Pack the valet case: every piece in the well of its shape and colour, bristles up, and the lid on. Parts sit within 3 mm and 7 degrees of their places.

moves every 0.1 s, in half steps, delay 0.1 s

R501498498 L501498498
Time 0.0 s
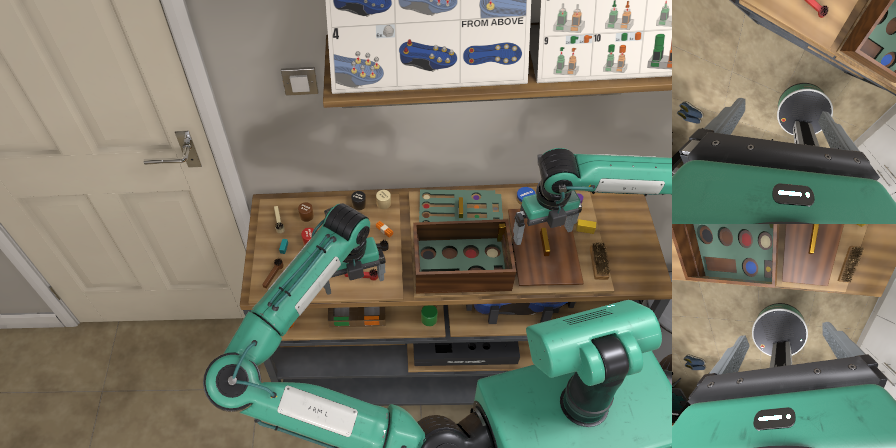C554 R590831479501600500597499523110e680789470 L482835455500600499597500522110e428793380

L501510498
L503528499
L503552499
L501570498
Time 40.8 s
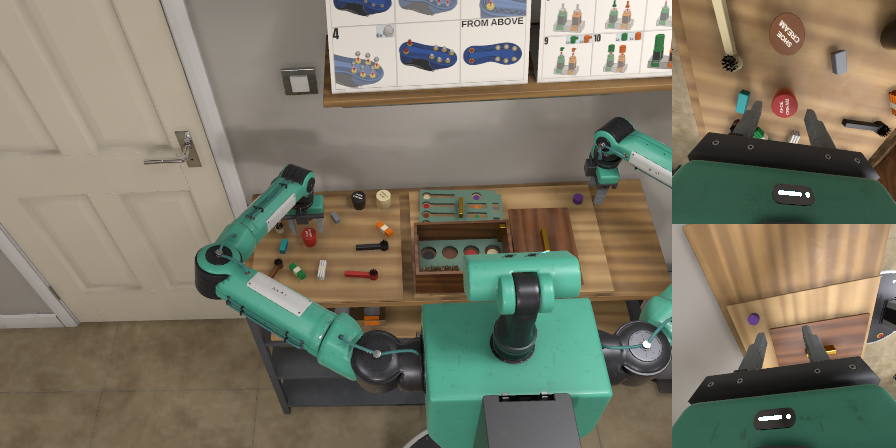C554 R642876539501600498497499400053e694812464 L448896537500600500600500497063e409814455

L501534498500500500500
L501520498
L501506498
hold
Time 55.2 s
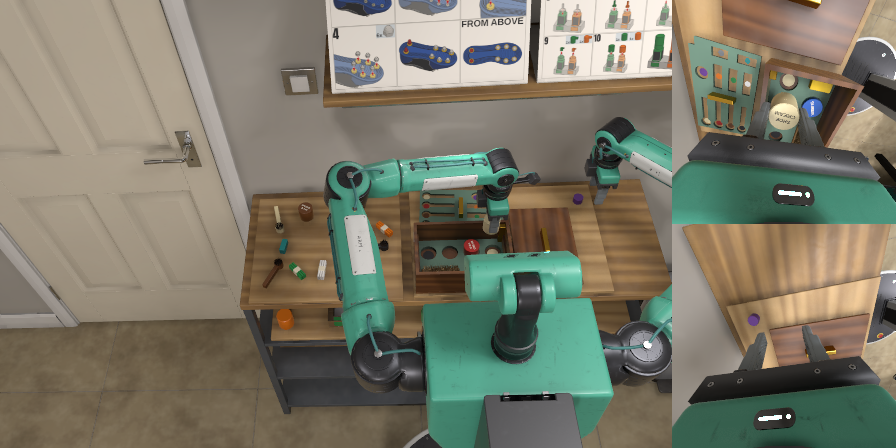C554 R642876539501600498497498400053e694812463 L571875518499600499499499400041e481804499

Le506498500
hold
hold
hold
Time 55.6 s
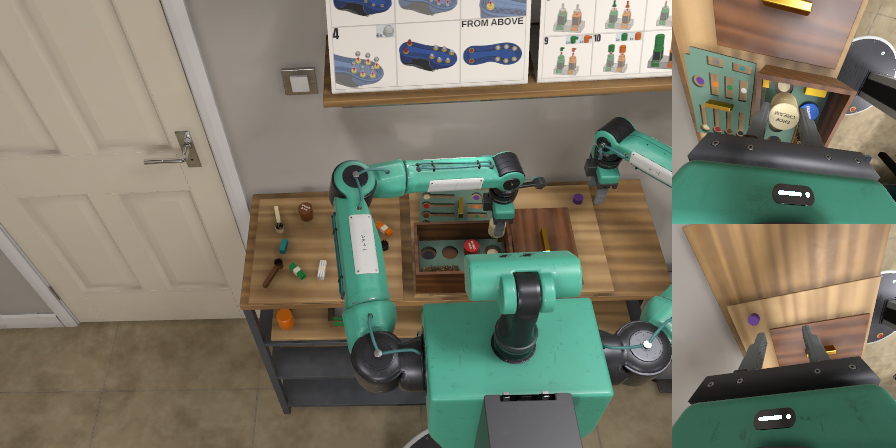C554 R642876539501600498497498400053e694811464 L574876516499600499496499400041e483804499

hold
L497498497
hold
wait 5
L496524498
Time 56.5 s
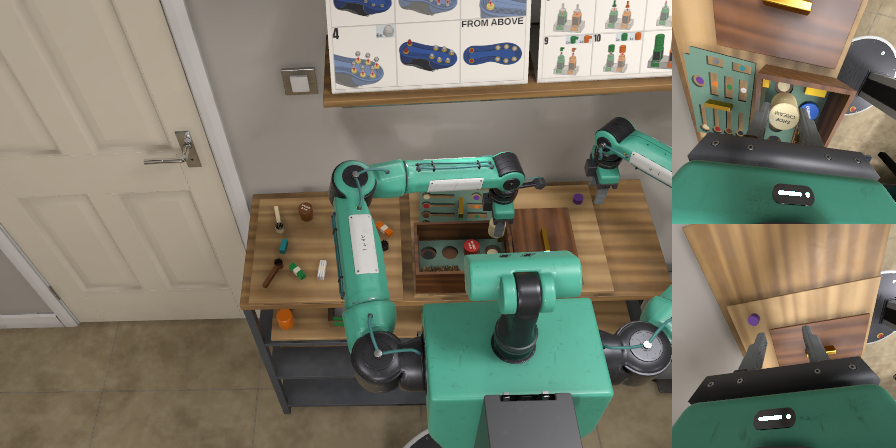C554 R642876539501600498497498400053e694811464 L574876516499600499496499400041e483804499

L496550498
L499564497
L498564499e508534506
L497558497e505530504
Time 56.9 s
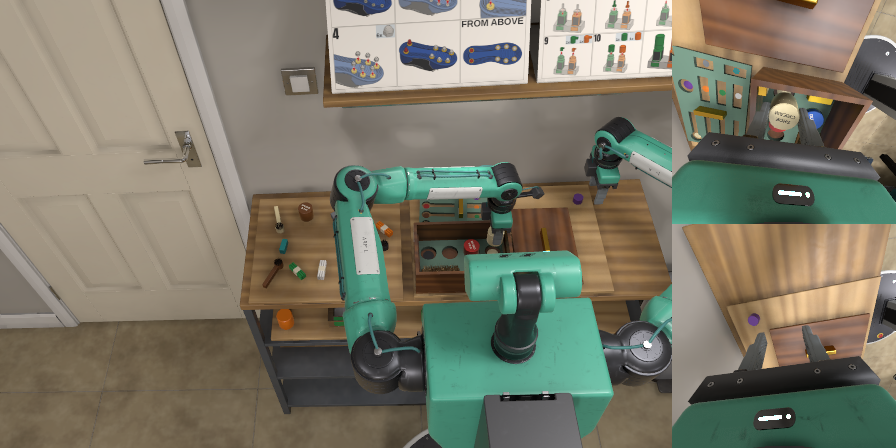C554 R642876539501600498497498400053e694811464 L574887516499600499496499400041e484810500

L499544497e503530503
L499534497e506520502
L498522499
L496516498
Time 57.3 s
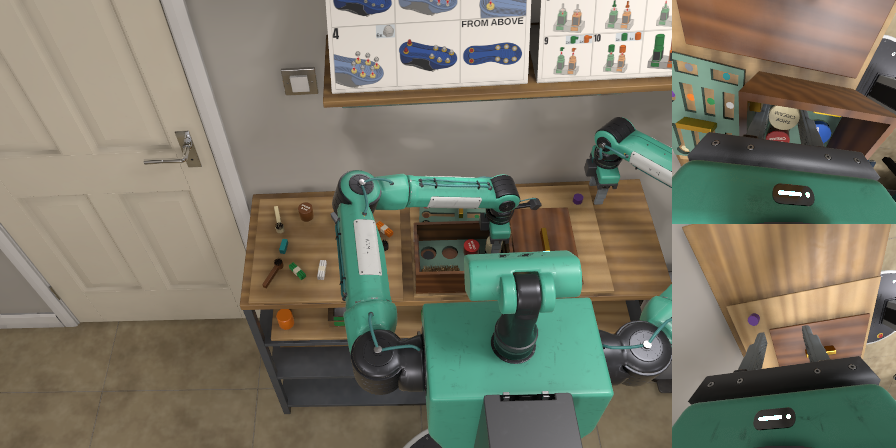C554 R642876539501600498497498400053e694811464 L574897516500600499496499400041e485815501

L497512497
hold
hold
hold
L498502499
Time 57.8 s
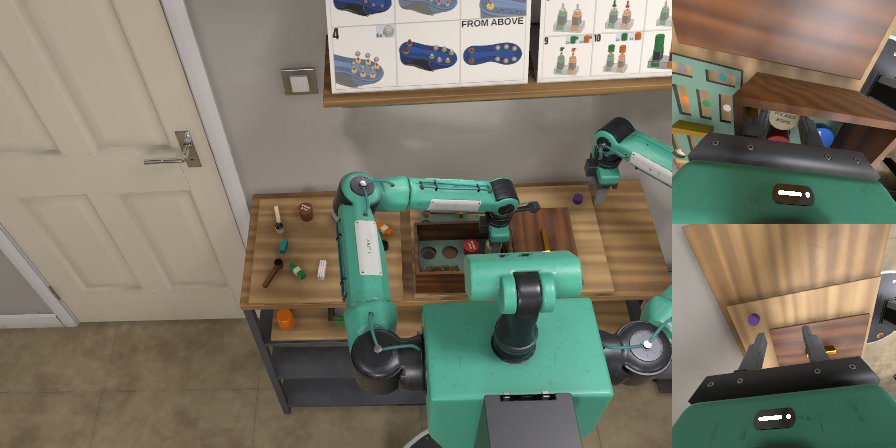C554 R642876539501600498497498400053e694811464 L573899516499600499496499400041e485816501

L498508499500500500510
L499506497500500500506
hold
hold
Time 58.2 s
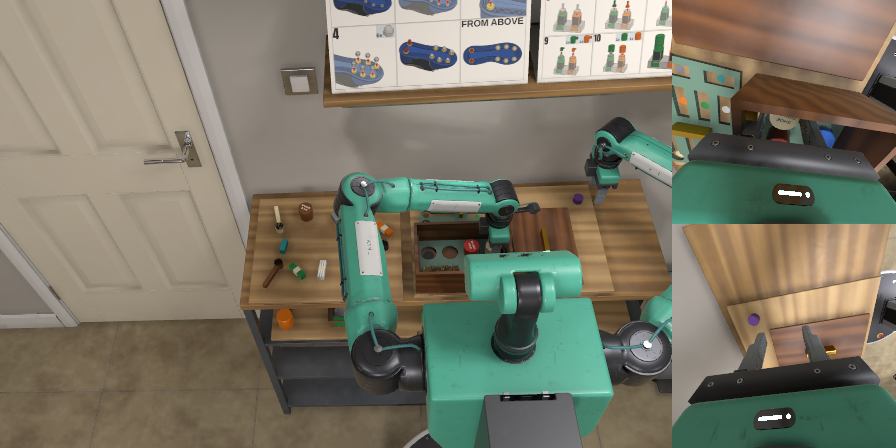C554 R642876539501600498497498400053e694811464 L574900516499600499496499400047e485817501

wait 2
L498484499
L498468499
L499454497
L497444497
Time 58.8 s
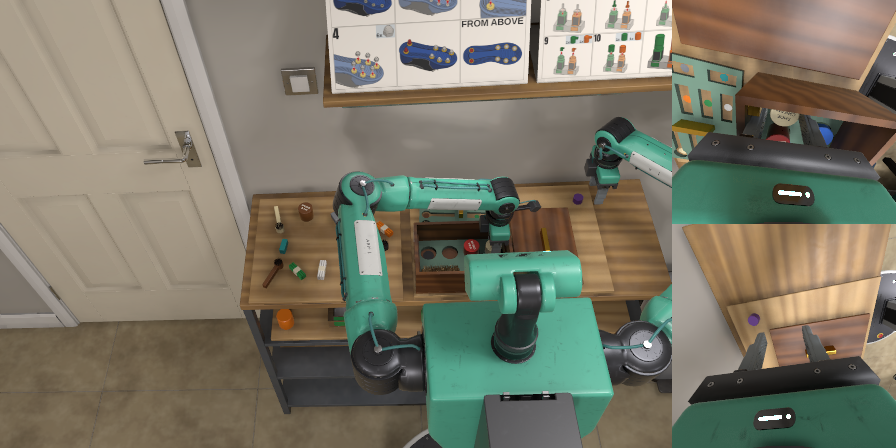C554 R642876539501600498497498400053e694811464 L574897516500600499496499400047e485816501

L497434497e495466496
L496430500e493466495
L484446507e487474495
L470464516498500499517e474484494
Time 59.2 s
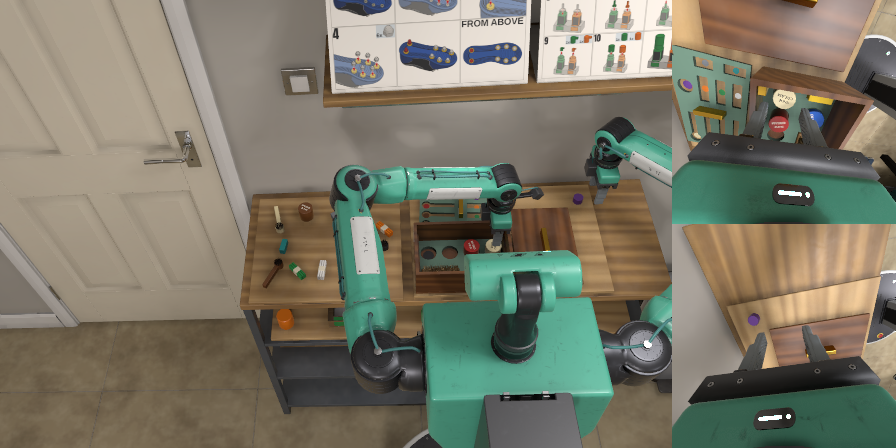C554 R642876539501600499497499400053e694811464 L573884516499600499496499400047e483808500

L448482526
L430492538
L420498543
L412500546e436506487
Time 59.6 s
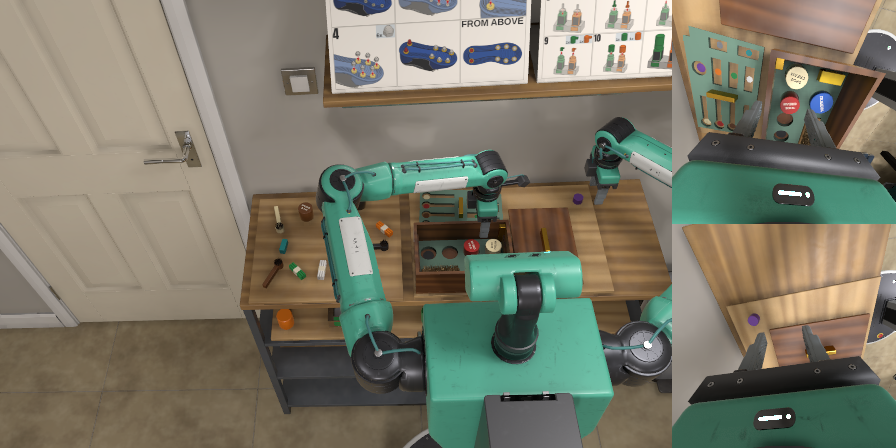C554 R642876539501600498497498400053e694812464 L563879522500600498496498400064e474806498

L411500548e440502484
L411500548502500501500e444506483
L414500547e449510483
L412498546e451508482
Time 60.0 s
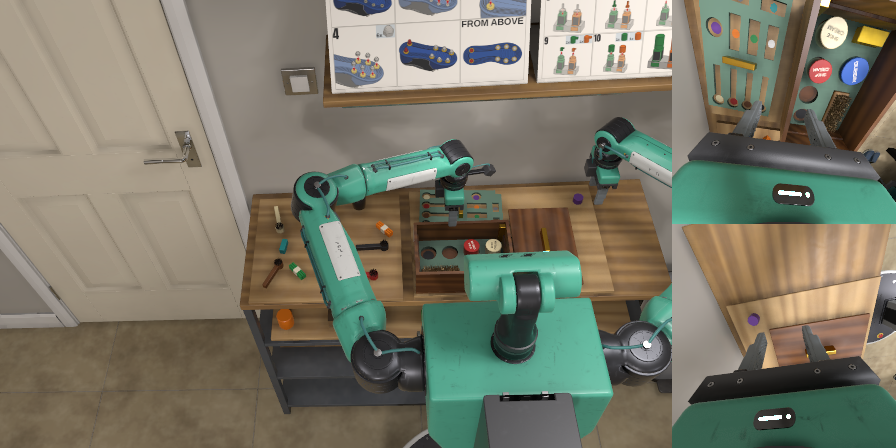C554 R642876539501600498497498400053e694811463 L544879533500600499496499400064e460807495

L412500546e457512484
L411504548e459512483
R499498497 L414512547e469514487
L416520547e474518489
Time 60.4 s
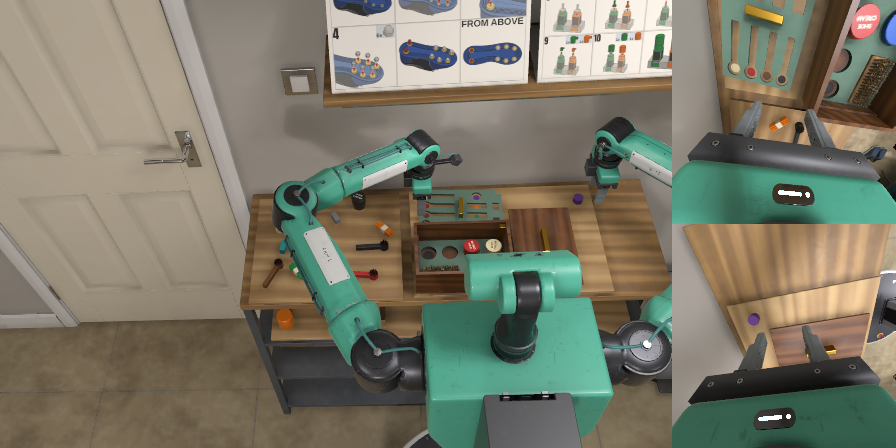C554 R642876539501600499497499400053e694811463 L524880544500600499496499400064e449809490

L416524546e478518491
L417526544
L416524546
L417524544
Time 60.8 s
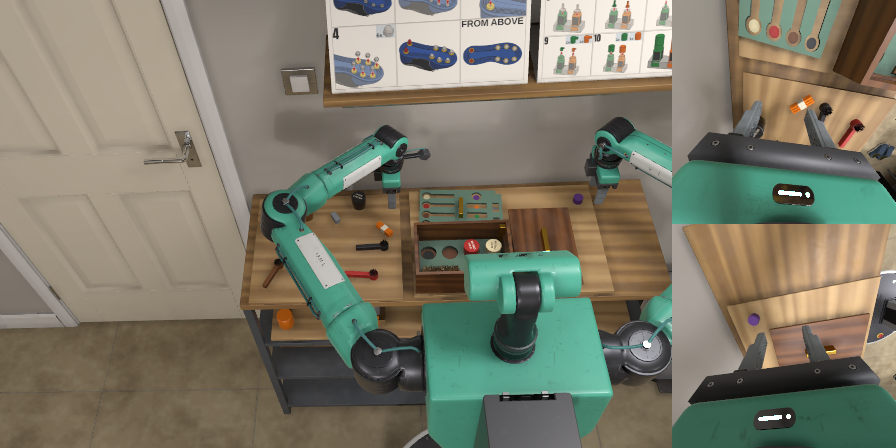C554 R642876539501600499497499400053e694811463 L506886555500600499496499400064e443813488

L422524542
L430520538503500499500e499516502
L445516527
L465508518
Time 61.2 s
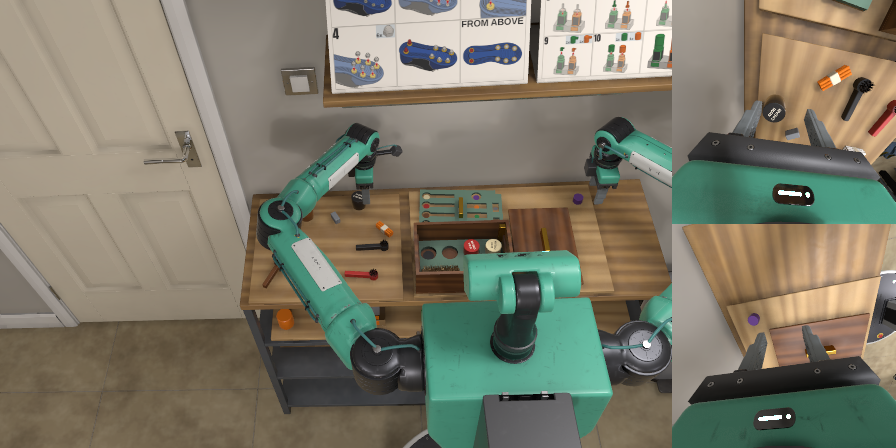C554 R642876539501600498497499400053e694811463 L488891565500600499496499400064e440817486

L484502507
hold
L501498498
hold
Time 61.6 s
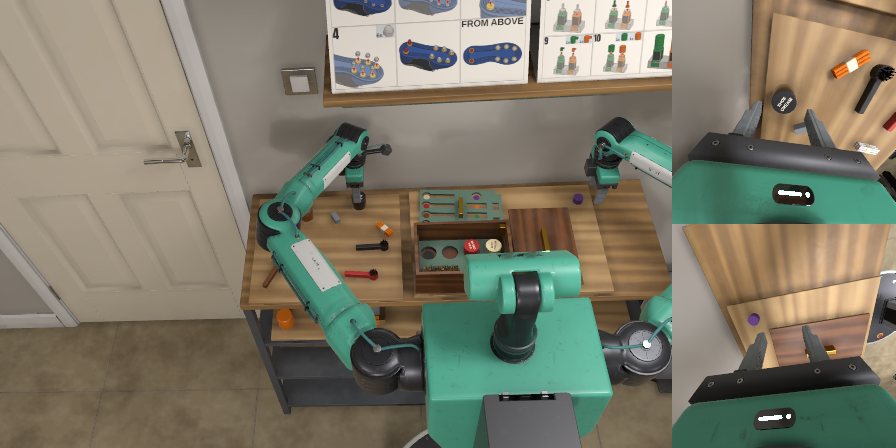C554 R642876539501600498497499400053e694811463 L484893568500600499496499400064e440819486

L501500498
L501510498
L501520498
L501534498
L501540498
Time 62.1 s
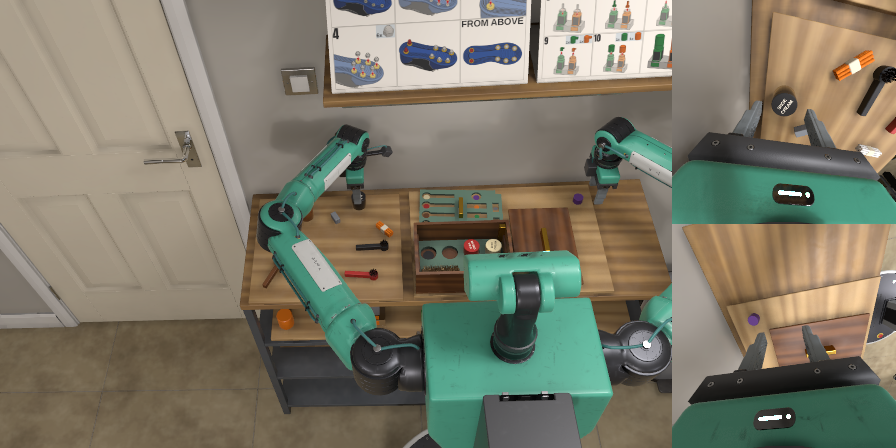C554 R642876539501600498497499400053e694811463 L484895568500600499496499400064e440820487

L499532497
L499520497
L499508497
hold
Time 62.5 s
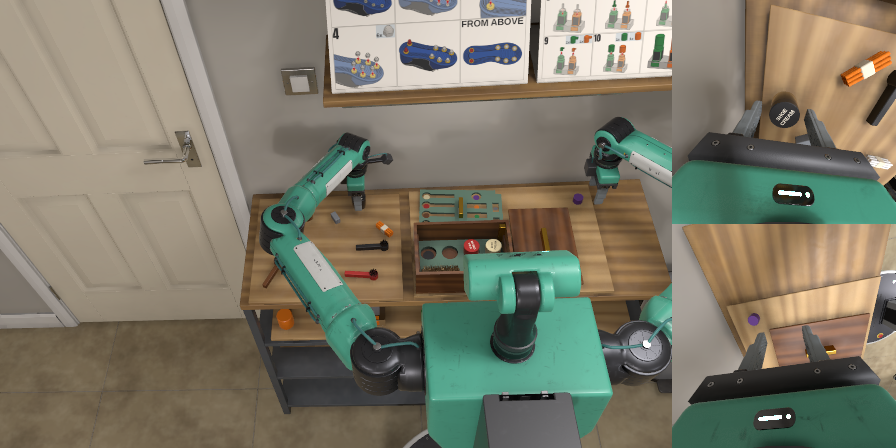C554 R642876539501600498497498400053e694811463 L484903568500600499496499400064e441824487

L501498498500498500467
hold
hold
L499498497
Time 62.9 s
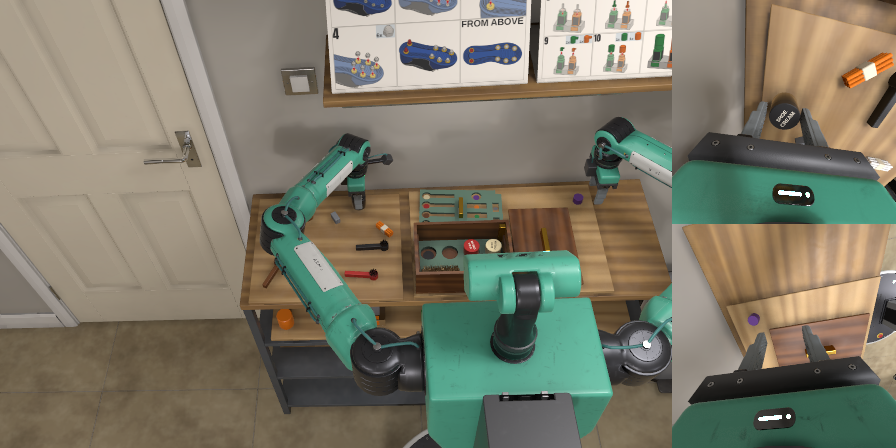C554 R642876539501600498497499400053e694811463 L484903568500600499497499400041e441824487

hold
hold
Re496500505 L499476497e506486502
L502456494
L510448487
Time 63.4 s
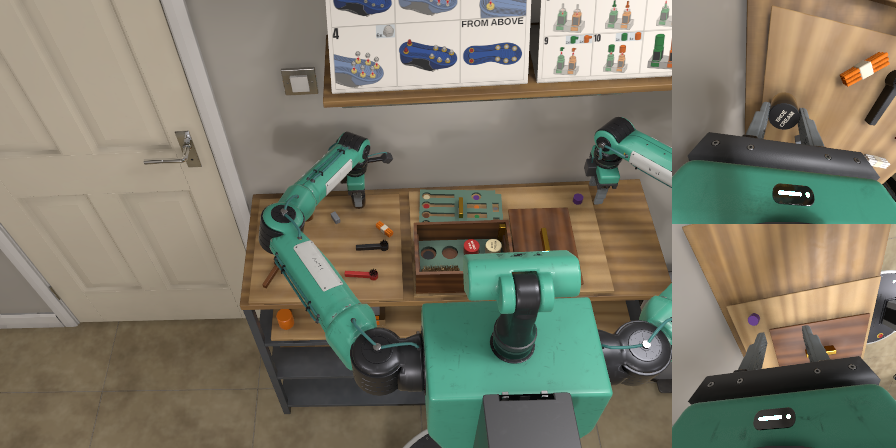C554 R642876539501600498497498400053e694811463 L484900568500600499497499400041e441823487

L519454475
L536456459
L551460443
L559458436e494470493
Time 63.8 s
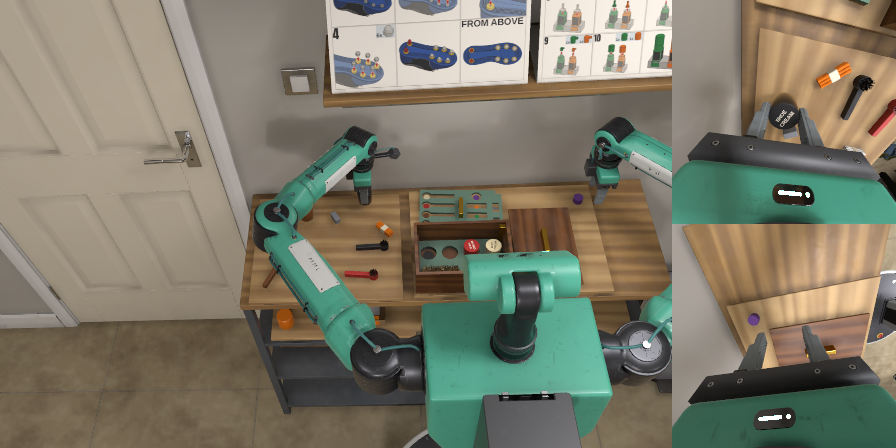C554 R642876539501600498497498400053e694811463 L490890561500600500497500400041e438817485

L561456432498502499500
L563456431
L563458431
L563458431
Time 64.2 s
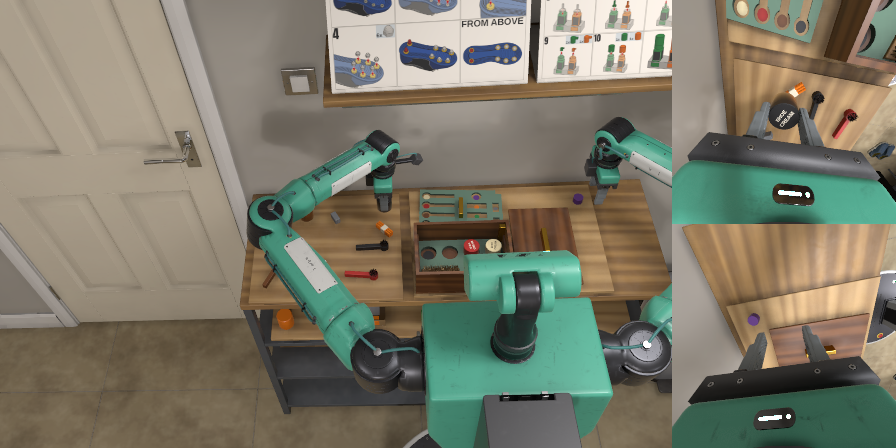C554 R642876539501600498497498400053e694811463 L504881546500600500496500400041e436811483

L563460431e512474503
L564472429e518478508
L566484428e521486511
L563496431e524492514
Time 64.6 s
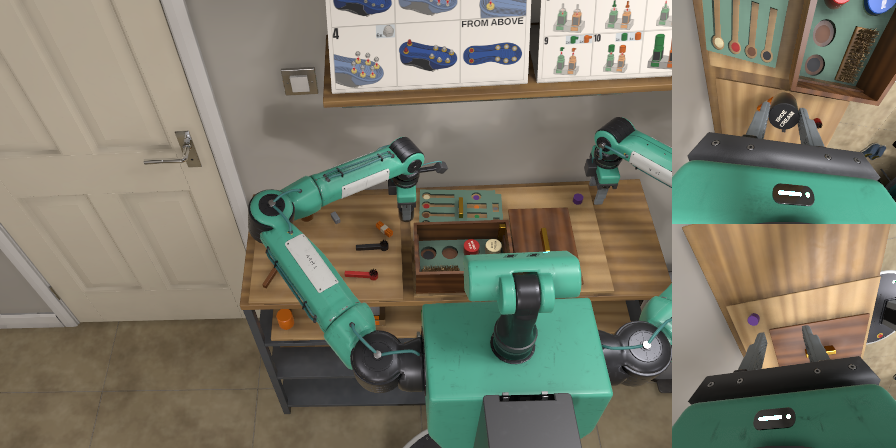C554 R642876539501600498497498400053e694811463 L518874531500600500496500400041e438806483

L556502439e524496514
L541506452e521500513
L526506468
L513504484
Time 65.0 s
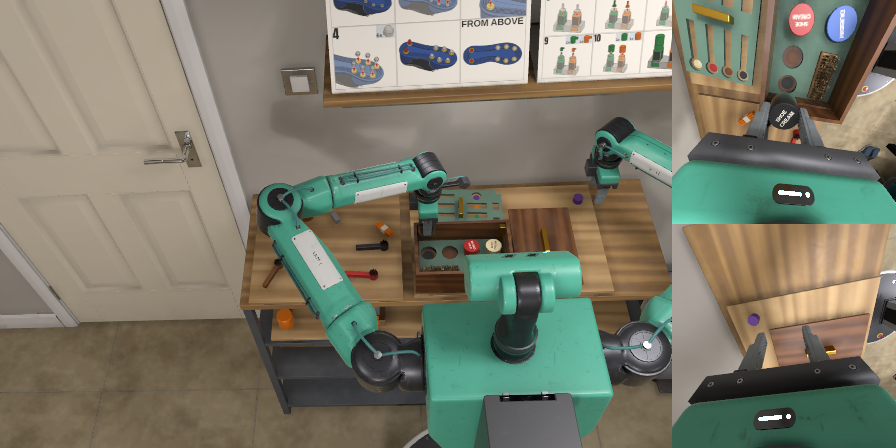C554 R642876539501600498497498400053e694811463 L529875519500600499496499400041e443804486

hold
hold
hold
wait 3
L497524497
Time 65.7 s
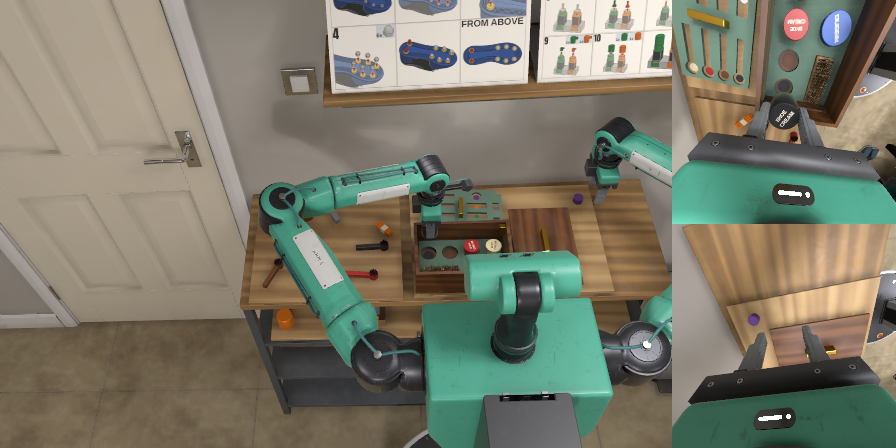C554 R642876539501600498497498400053e694811463 L530875518500600499496499400041e443804486

L497552497
L498566499
L498564499e507532509
L499558497e510524508
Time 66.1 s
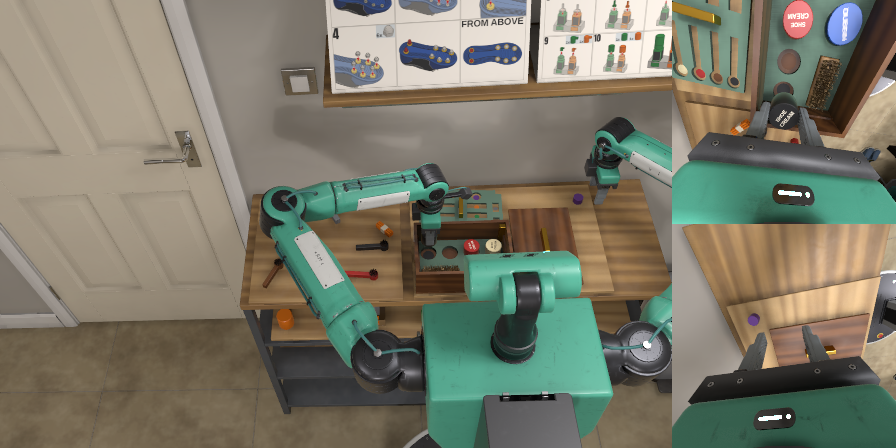C554 R642876539501600498497499400053e694811463 L530885518500600499496499400041e444809488

L499546497
L499532497
L499522497
L499518497
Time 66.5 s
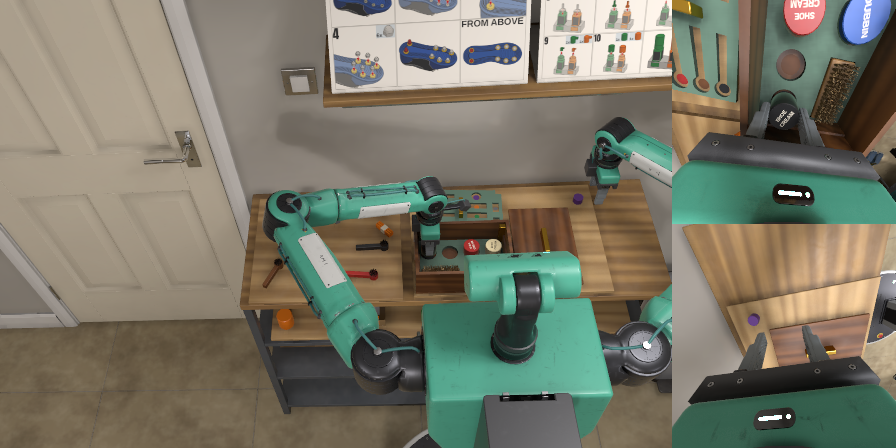C554 R642876539501600498497498400053e694811463 L530896518500600499496499400041e445814489

L499512497
hold
L499500497
hold
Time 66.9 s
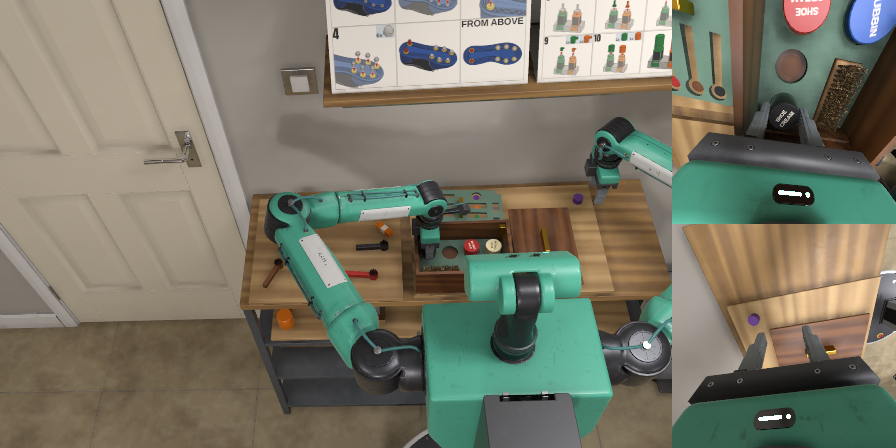C554 R642876539501600498497498400053e694811463 L530899518500600499496499400041e445816489

hold
L498502499
L500508500500500500510
L501506498500500500506
hold
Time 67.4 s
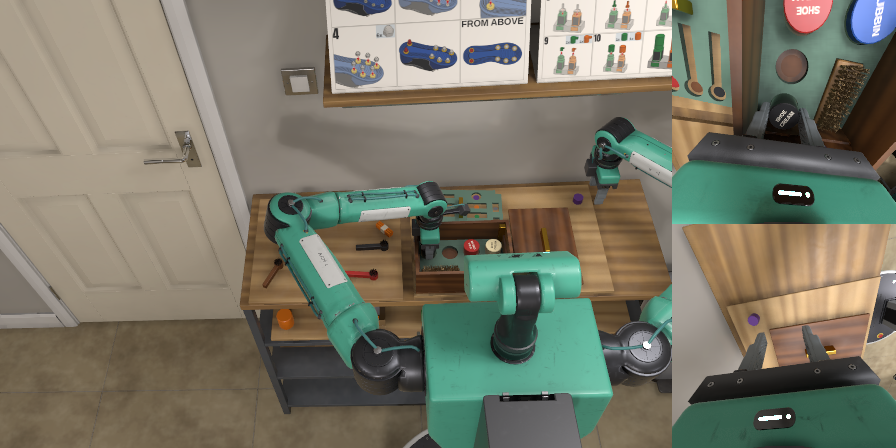C554 R642876539501600498497499400053e694811463 L530900518500600499496499400050e445817489

hold
hold
hold
L498484499
L499468497
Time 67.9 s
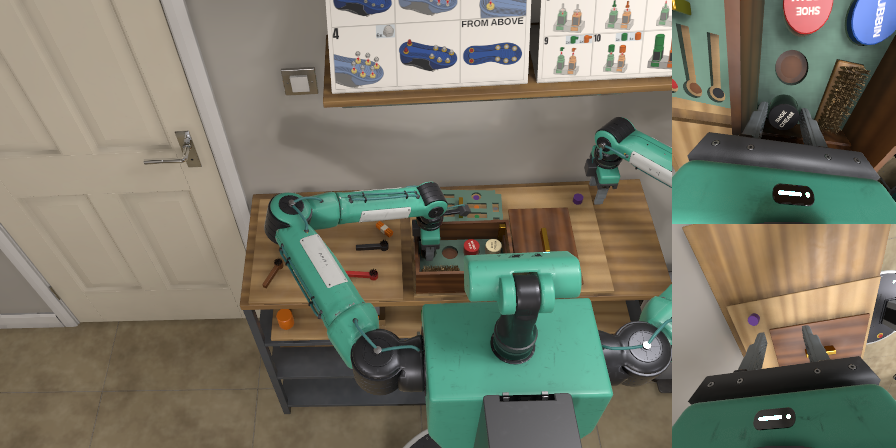C554 R642876539501600498497498400053e694811463 L530900518500600499496499400047e445817489

L499454497
L499444497
L499436497e498466495
L496432500e499462493
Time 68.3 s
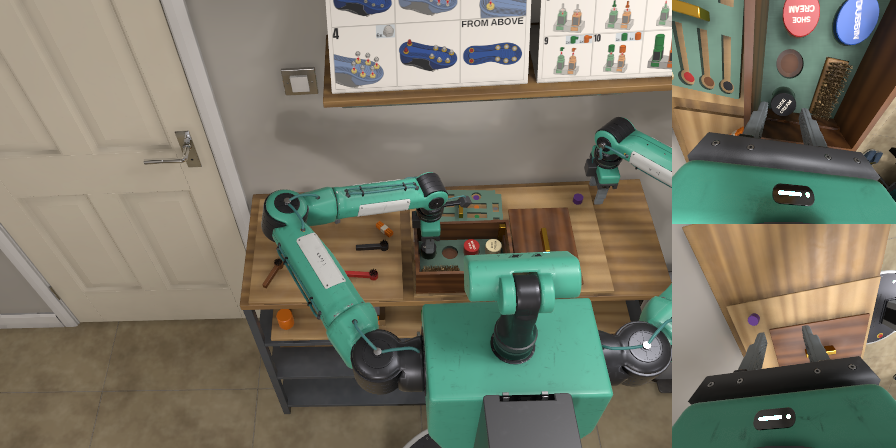C554 R642876539501600498497498400053e694811463 L530889518500600499496499400047e444813488

L482444506
L469464513500500500517
L446484525
L428498533
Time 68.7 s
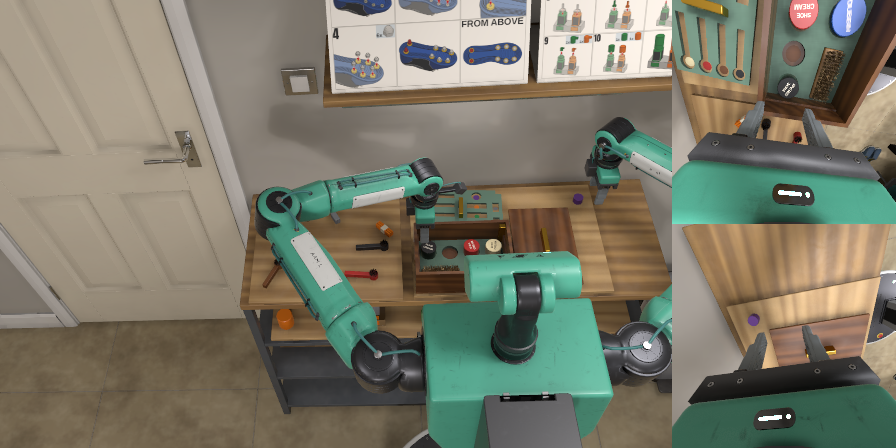C554 R642876539501600498497498400053e694811463 L525879520500600499496499400064e441806485

L415506538
L409510542e459512472
L409512542e465510475
L410514541e469512476
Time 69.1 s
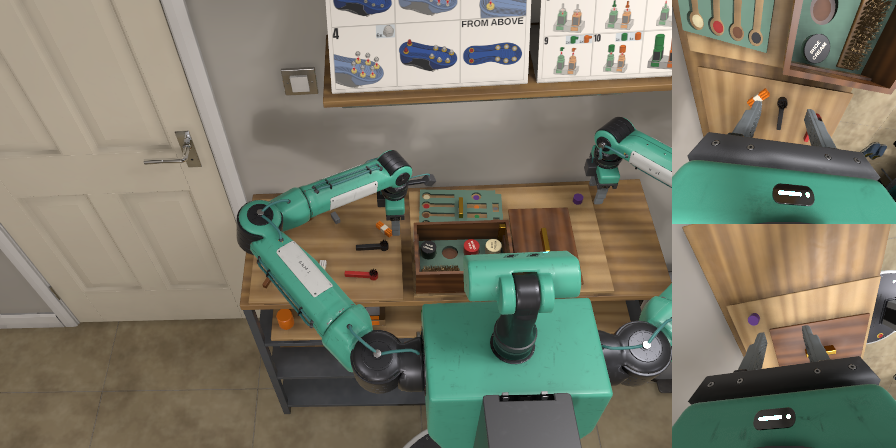C554 R642876539501600499497499400053e694811463 L506881530500600499496499400064e431809479

L410516541e472514478
L409516542e477518482
L411514543e479516483
L411514543e486512488
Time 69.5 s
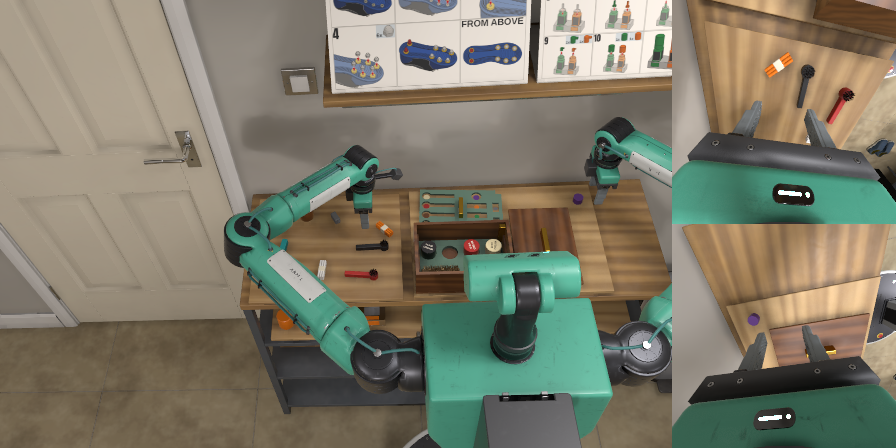C554 R642876539501600498497499400053e694811463 L486885540500600499496499400064e424812473

L409514542e489516491
L409516542e493516495
L412516541e498512499
L412514541e501516503
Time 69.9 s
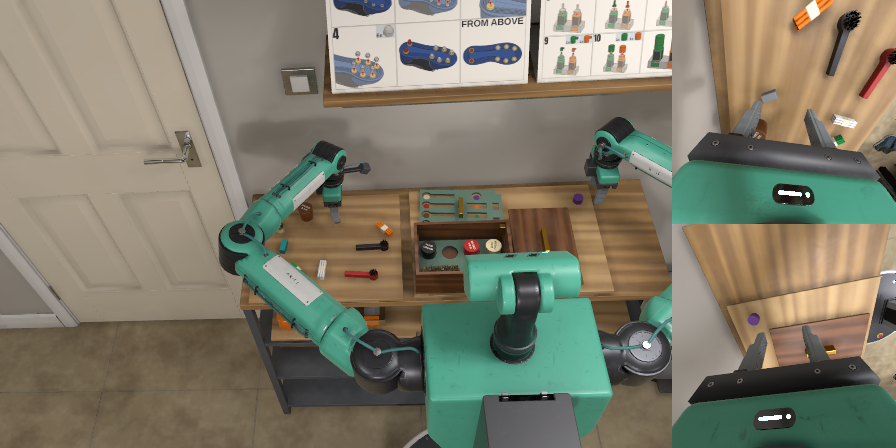C554 R642876539501600498497499400053e694811463 L466889550500600499496499400064e421815470

L417512539e506512507
L425512536
L445508527
L463504515
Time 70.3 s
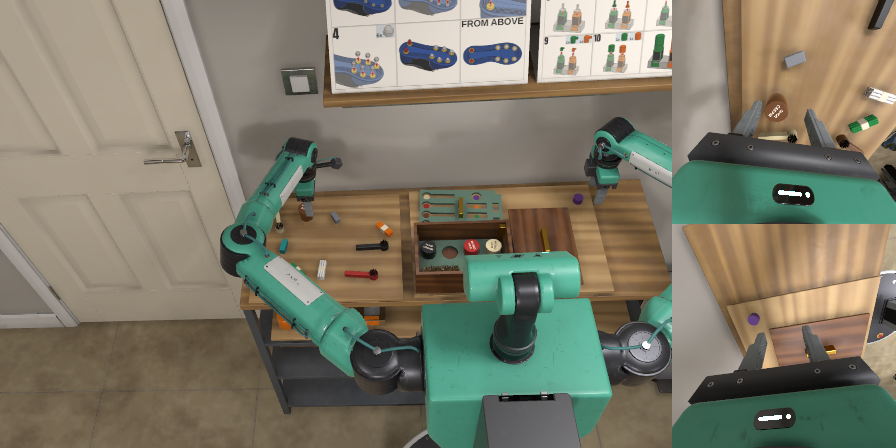C554 R642876539501600498497499400053e694811463 L448892558500600498496498400064e421817471

L482500506
L496498500502498501500
hold
hold
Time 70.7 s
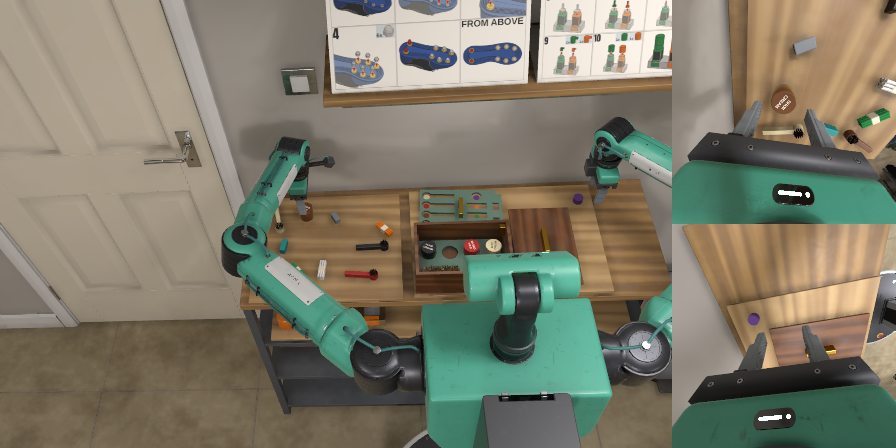C554 R642876539501600498497499400053e694811463 L445893560500600499497499400064e421819471

hold
hold
hold
L503498497
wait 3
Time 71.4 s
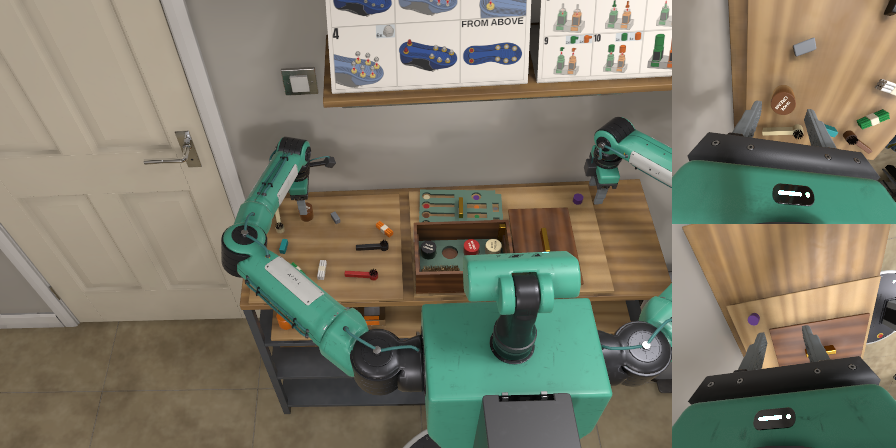C554 R642876539501600498497498400053e694811463 L445893560500600499497499400064e421819471

L500508500
L500520500
L500534500
L500540500
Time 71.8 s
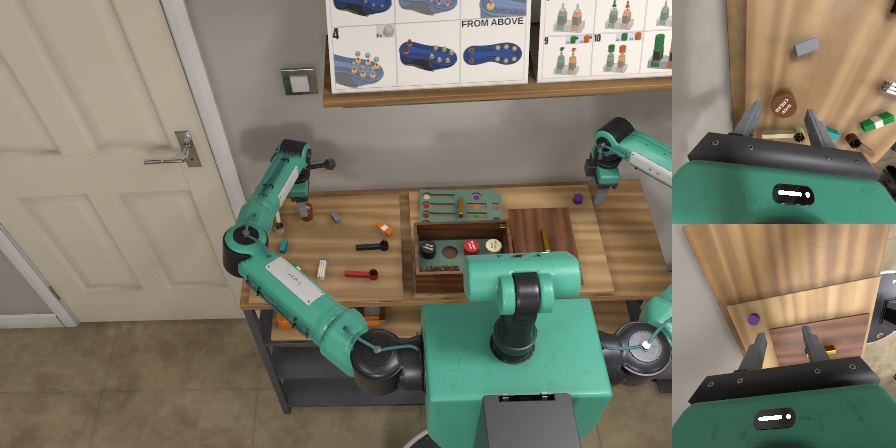C554 R642876539501600498497499400053e694811463 L445896560500600499497499400064e422820472

L501532498
L501518498
L501508498
hold
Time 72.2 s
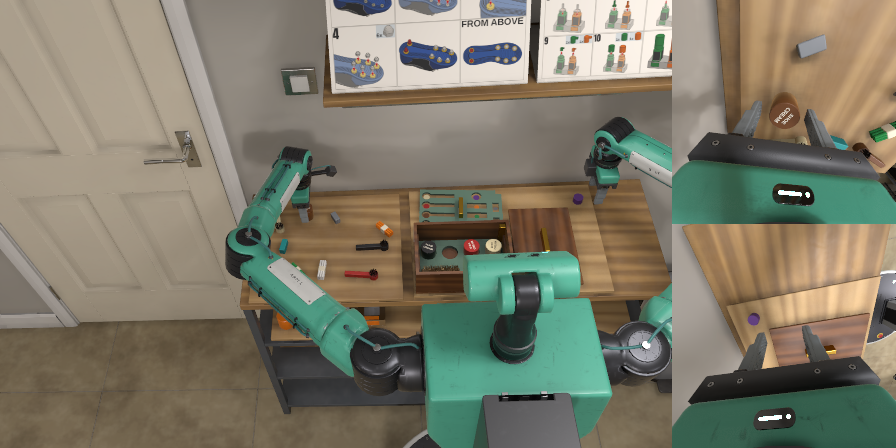C554 R642876539501600498497498400053e694811463 L445903560500600499497499400064e422823472

hold
L501496498500500500466
hold
hold
